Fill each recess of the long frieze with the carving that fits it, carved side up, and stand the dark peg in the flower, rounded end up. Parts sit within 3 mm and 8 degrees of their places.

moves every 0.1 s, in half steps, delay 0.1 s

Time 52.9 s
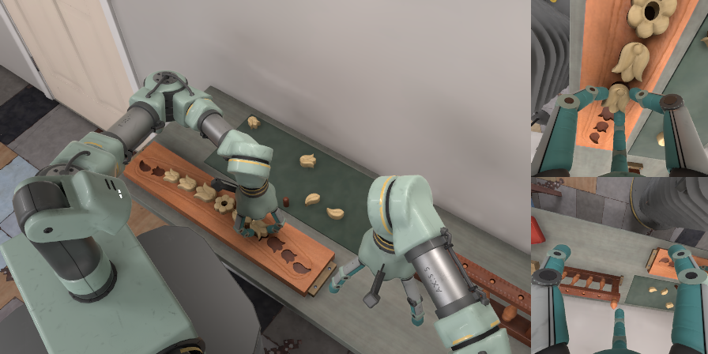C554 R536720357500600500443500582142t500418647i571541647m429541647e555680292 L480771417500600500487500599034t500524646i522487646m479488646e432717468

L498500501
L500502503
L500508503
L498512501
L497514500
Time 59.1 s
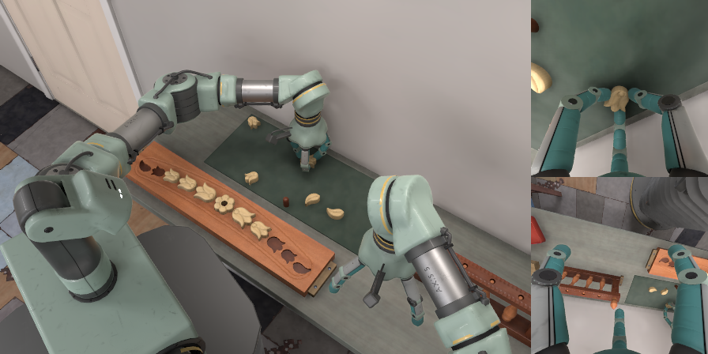C554 R536721357500600500443500582142t500418647i571541647m429541647e555680292 L509777468499600500424500566029t500523647i519489646m480489647e439716465

L477440435500530500500
L469434411500534500500
L464440397500536500500
R499498498 L462452389500536500500
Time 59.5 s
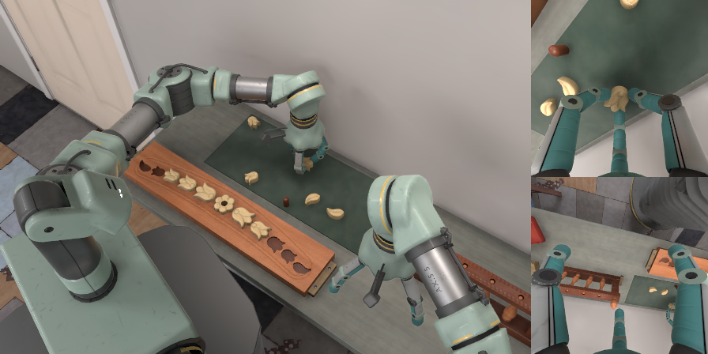C554 R536720357500600500443500582142t500418647i571541647m429541647e555680292 L505768457500600500437500577029t500523647i519489646m480489647e436711468

L459468388498536501500
L459482388498536501500i495504498m506502498
L461492387498536501500
L461496387498536501500
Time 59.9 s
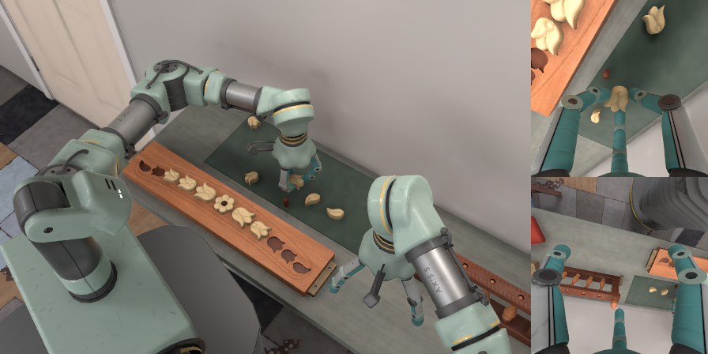C554 R536721357500600500443500582142t500418647i571541647m429541647e555680292 L499763439500600501454500589029t500523647i519489647m481489647e436710468

L460498385498536501500
L461498387499536498500
L461500394500536500500
L465502406500536500500
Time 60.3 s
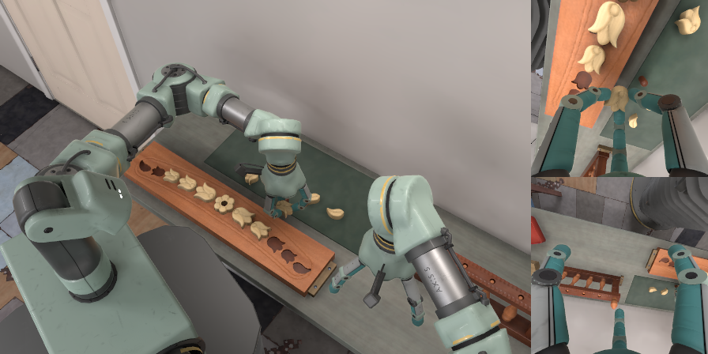C554 R536721357500600500443500582142t500418647i571541647m429541647e555680292 L493763420500600500473500596029t500523647i520489647m481489647e441712465

L474508427498530501500
L483518453498522501500
L489528476498514501500
L494534489
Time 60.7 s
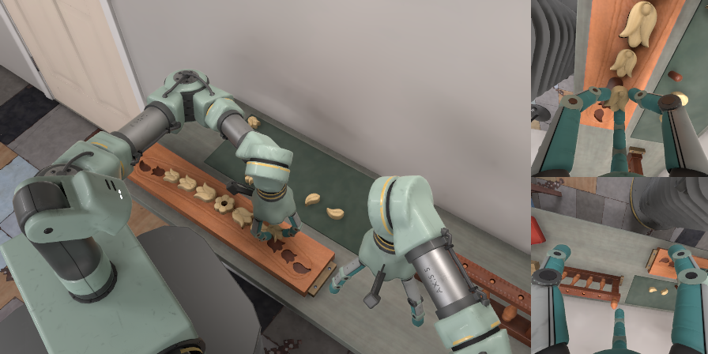C554 R536721356500600500443500582142t500418647i571541647m429541647e555680292 L489765409500600500489500599029t500523647i520489647m481489647e445714463

L496530495
L497522500
hold
L498504501
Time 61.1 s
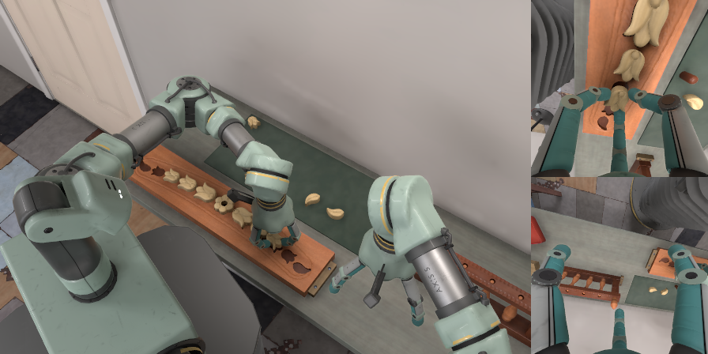C554 R536721357500600500443500582142t500418647i571541647m429541647e555680292 L488770408499600500491500600029t500523647i520489647m481489647e445717462

hold
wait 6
L498500501
L497504502500498500500
L497508502
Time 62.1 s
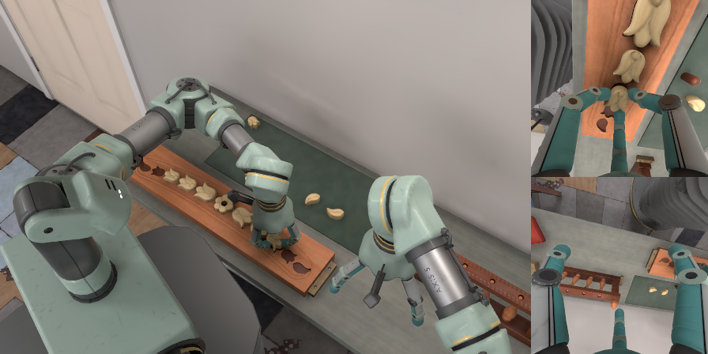C554 R536721357500600500443500582142t500418647i571541647m429541647e555680292 L489771408499600500491500600029t500523647i520489647m481489647e445717462

L497512502
L497512500
L497512500i496502498m504503498
Lt500499500i499501500m501501500
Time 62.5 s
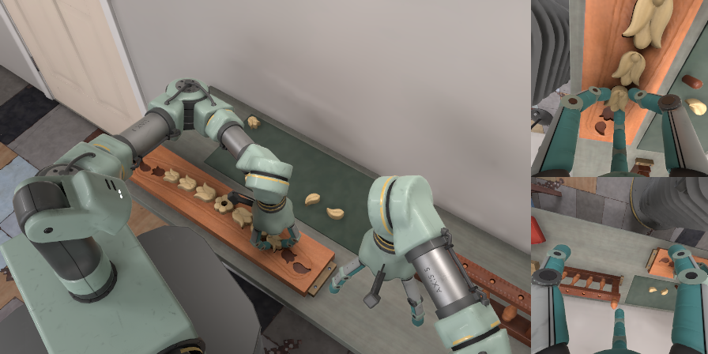C554 R536721357500600500443500582142t500418647i571541647m429541647e555680292 L488773409499600500490500600029t500522647i519489647m481488647e444719462

L497506500t500501500i501500500m499500500
Lt500503500i502499500m498499500
Lt500504500i503498500m497498500
L498498501t500504500i503498500m497498500
L500490500m497498501
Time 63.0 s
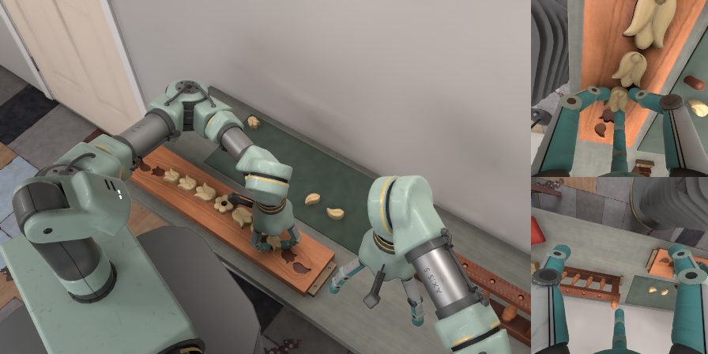C554 R536721357500600500443500582142t500418647i571541647m429541647e555680292 L488773408500600500490500600032t500524646i521488646m480488646e444719462

L504474502500498500500t500504501i503499501m496498501
L511460504t500501500i501500500m499500500
L531452515t500496499i495503498m505503498
L554452529502496499500t500496500i498501500m502501500
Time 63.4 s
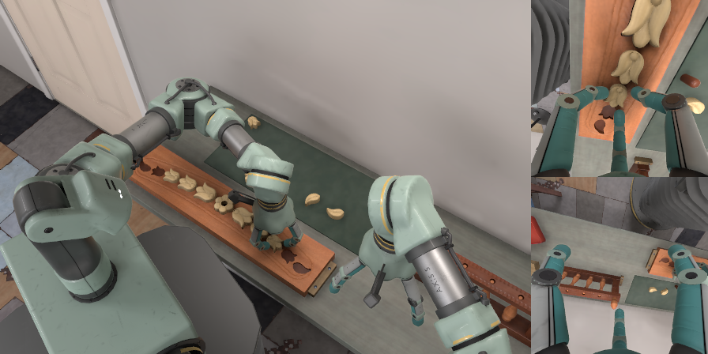C554 R536721357500600500443500582142t500418647i571541647m429541647e555680292 L489770409499600500489500599038t500528647i523487647m477487647e445716462

L583462545t500497499i496502499m503502499
L605476557499494498500t500500501i500499501m499500501
L618500562499494498500
L619522563e549506466
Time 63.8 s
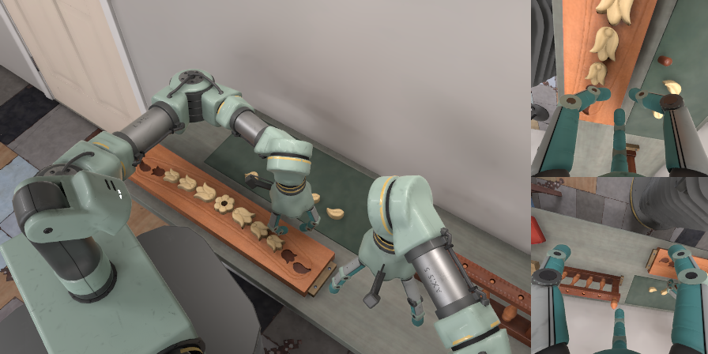C554 R536721357500600500443500582142t500418647i571541647m429541647e555680292 L501765415500600500487500599031t500524646i520489646m480488646e449711461

L609536559502496499500
L591542549502496499500
L563534535502496499500
L536524521
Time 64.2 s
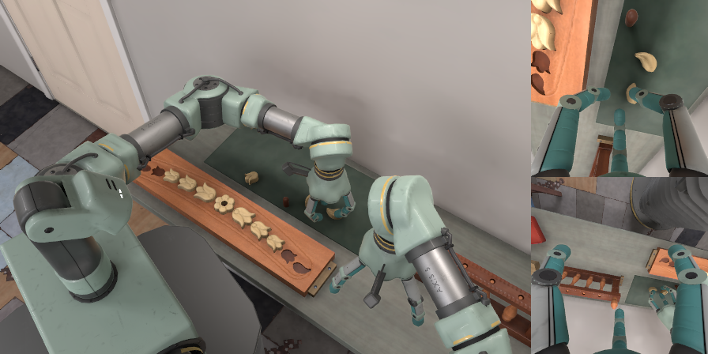C554 R536721357500600500443500582142t500418647i571541647m429541647e555680292 L521770425499600500484500599033t500525647i520488647m479488647e458712454

hold
hold
hold
hold
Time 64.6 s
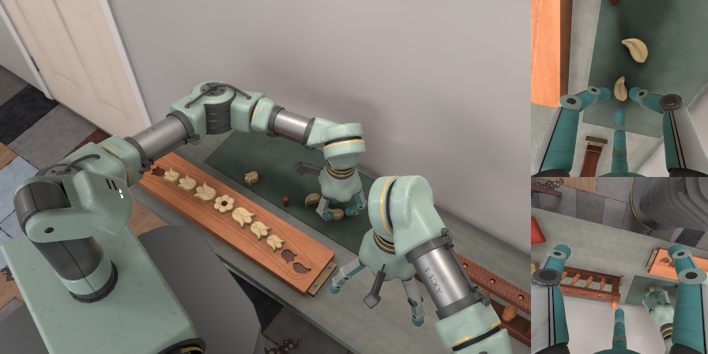C554 R536721357500600500443500582142t500418647i571541647m429541647e555680292 L524772427500600500483500599033t500525647i520488647m479488647e459713454

L500508500500498500500
L500516500
L500524500
L498524501
